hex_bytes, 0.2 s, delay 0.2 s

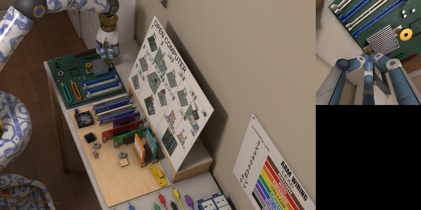R -93 1436 1360, 0 100 0, -76 0 65, 0, tips 0 -7 147, 7 4 147, -5 4 147. Base. Camera 1516, 5 78 62, 100 -6 0

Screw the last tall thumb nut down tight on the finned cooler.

804802809804803C8DCE780090C72C6D47566B992A7516A9800800800
